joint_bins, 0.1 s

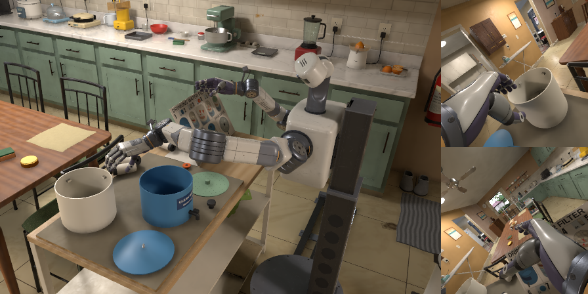R joints 43 39 -24 126 30 -54 109, 587 -114 1143, 47 87 -14, 88 -45 14, 96, tips 15 -12 123, 21 106 124, 4 106 125, -13 107 122, -28 104 102. L joints -52 126 44 102 43 -82 110, 631 456 1019, 33 34 -88, -49 -73 -47, 59, tips 15 -10 124, 21 -84 125, 4 -84 125, -12 -85 122, -27 -87 109. Torso joints 609. Base. Camera -215 1355 1776, 38 -79 -49, -89 -45 3

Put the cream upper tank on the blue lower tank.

128 128 128 128 128 128 128 255 128 128 128 128 128 128 128 128 128 128 128 128 128 128 128 124 130 125 128 117 130 131 157 128 128 128 128 128 128 128 128 128 128 128 128 128 128 128 128 128 128 128
